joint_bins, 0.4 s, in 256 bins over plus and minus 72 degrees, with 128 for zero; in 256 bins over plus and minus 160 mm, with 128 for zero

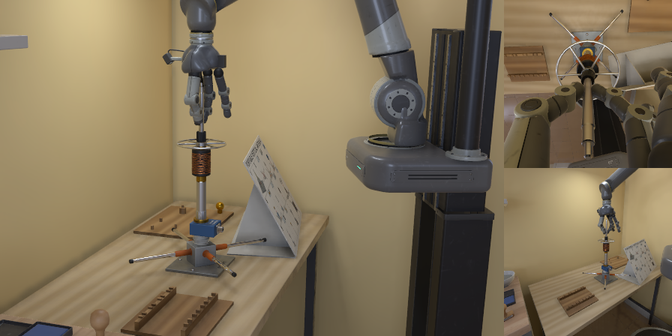R joints 8 11 -4 106 -20 73 84, 532 -97 401, 0 -1 -100, -44 -90 0, 7, tips 0 -17 176, 30 95 176, 0 14 178, -30 96 176. Torso joints 787. Base. Camera 543 1617 656, -8 -97 -22, -100 8 2

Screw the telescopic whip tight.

120 128 119 128 130 128 203 0 128 128 128 128 128 128 128 128 128 128 128 128 128 128 128 128
